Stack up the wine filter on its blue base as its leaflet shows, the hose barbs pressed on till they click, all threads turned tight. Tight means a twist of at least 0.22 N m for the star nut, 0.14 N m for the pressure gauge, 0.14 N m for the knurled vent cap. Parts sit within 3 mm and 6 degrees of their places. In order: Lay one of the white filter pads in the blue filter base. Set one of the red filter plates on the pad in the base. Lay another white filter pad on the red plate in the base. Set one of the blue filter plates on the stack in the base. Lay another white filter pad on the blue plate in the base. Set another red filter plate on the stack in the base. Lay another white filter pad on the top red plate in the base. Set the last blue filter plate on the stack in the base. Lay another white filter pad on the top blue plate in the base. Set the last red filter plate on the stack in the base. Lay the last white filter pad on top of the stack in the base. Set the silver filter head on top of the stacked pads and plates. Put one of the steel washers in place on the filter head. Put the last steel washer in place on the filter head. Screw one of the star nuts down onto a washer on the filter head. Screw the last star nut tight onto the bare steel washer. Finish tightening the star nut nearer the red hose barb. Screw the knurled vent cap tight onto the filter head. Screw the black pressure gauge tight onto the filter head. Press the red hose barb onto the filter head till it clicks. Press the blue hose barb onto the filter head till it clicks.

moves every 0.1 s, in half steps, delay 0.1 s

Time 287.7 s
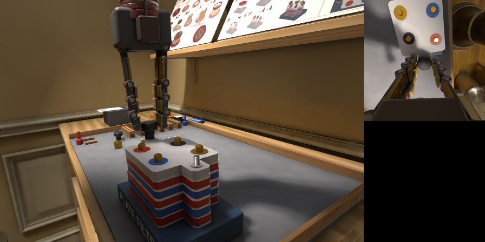C513 R486520348500600500405500467032e452354326

R499498499499622501500
R499498499499622501500
R500498500500614500500
R501498499500574500500
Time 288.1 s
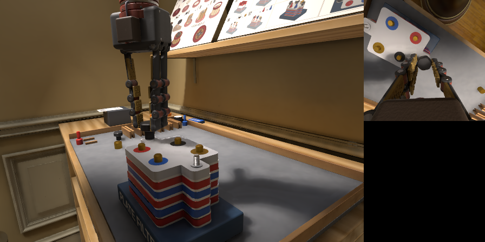C513 R486520348500600500413500550032e452354326

R501498499500530500500
R500498497500506500500
hold
hold
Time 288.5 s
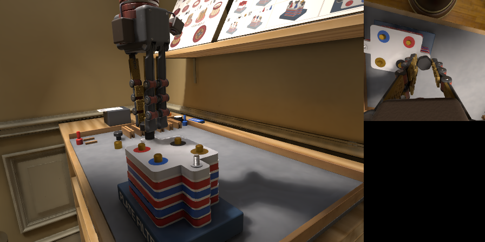C513 R486520348500600500427500569032e452354326

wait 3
R500498497500500500510
R500498497500500500508
hold
R500498497500498500500
hold
hold
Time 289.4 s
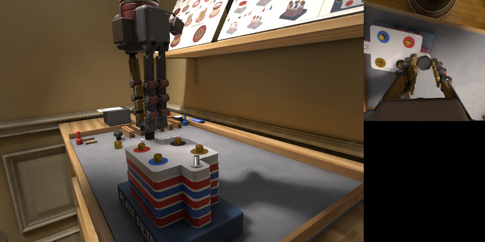C513 R486520348500600500428500569033e452354326

R497496497
hold
hold
hold
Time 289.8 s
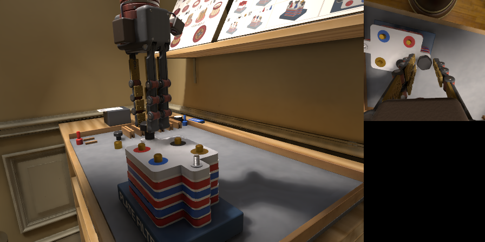C513 R486520348500600500427500569040e452354326

hold
R500478497500500500516
R499460501500494500500
R494446513501466499500
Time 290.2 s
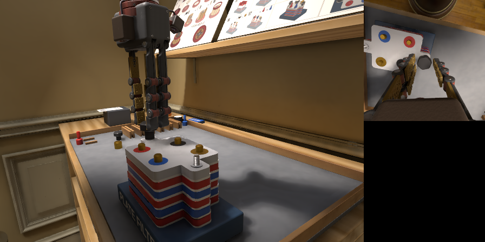C513 R486516348500600500426500568040e450352325

R482448527501434501500
R472456550500412500500
R466468571500404500500
R457486588499408501500
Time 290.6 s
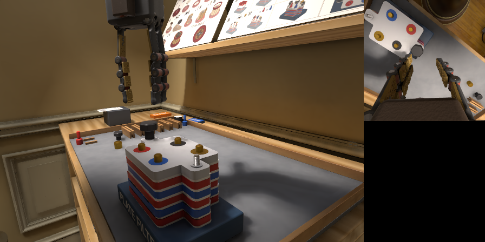C513 R481508358501600500402501518056e442346327

R453498595500416503500
R450510595501426501500
R452514594501432501500
R452520591501436501500
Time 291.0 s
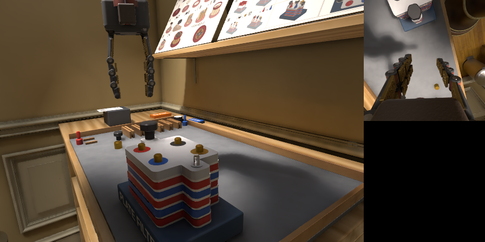C513 R473509376500600499405500470056e438348335

R452524594503438503500
R453530592503440503500
R453532592501440501500
R453534592501442501500
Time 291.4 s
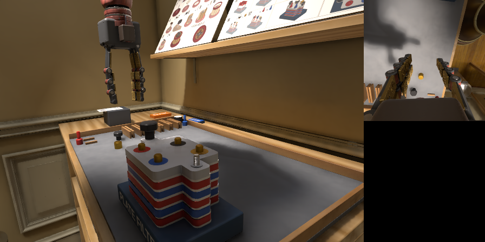C513 R464514396500600499427499431056e435355348

R453536592503442500500
R456538589504440501500
R454542588501438501500
R456544586501438501500
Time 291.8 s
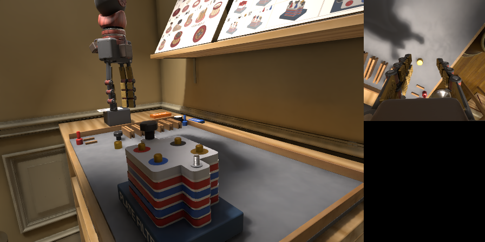C513 R454523418500600499468499405056e430367365

R456546586501434501500
R457550585504428501500
R460552582504420501500
R467550567501416501500
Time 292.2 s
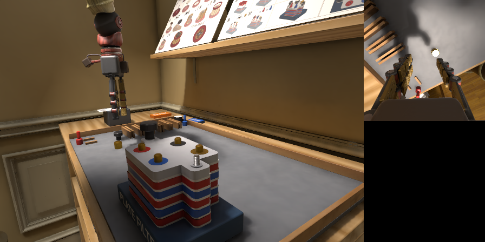C513 R445534436500600499519499402056e425380377

R475544550501416501500
R485536529503432500500
R491522516504454501500
R496508504503476500500
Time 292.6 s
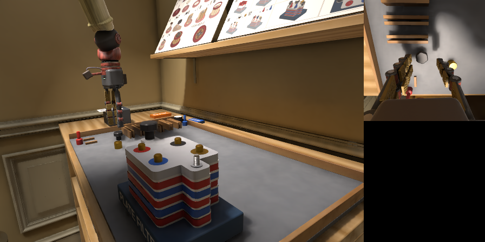C513 R442542444500600499562499422056e423389382

hold
hold
hold
R499508499
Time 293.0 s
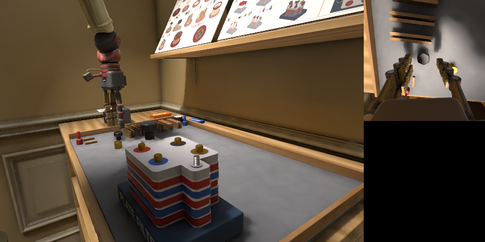C513 R442542445501600500565499424056e423389383

R499516499
R497522497
R499520499501500501500
R498520496
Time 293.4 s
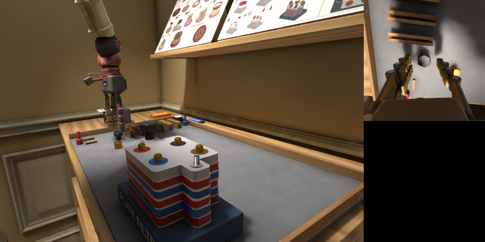C513 R441547445500600500565500424056e423393384

R498516496
R499506499
hold
R500496497
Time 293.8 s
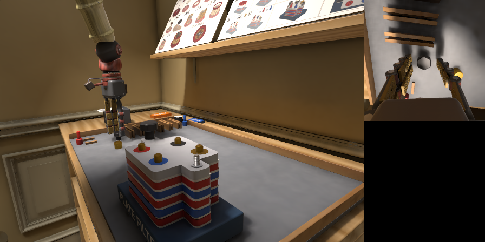C513 R441550445500600500565500424056e424395385

R500496497500500500468
hold
hold
hold
R498496496
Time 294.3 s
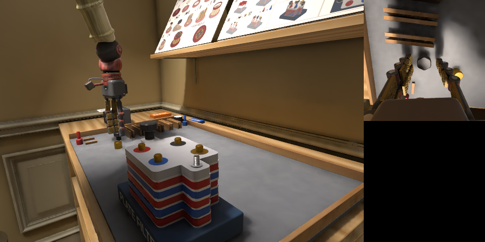C513 R441550445500600500565500424050e424395385

hold
hold
hold
hold
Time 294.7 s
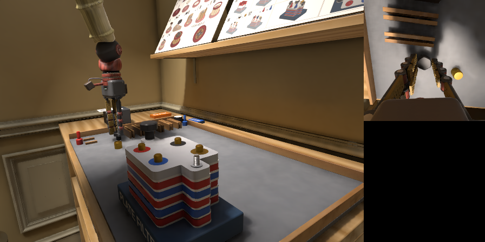C513 R441550445500600500565500424032e424395385

hold
hold
hold
R500482497
R500466494500496500500
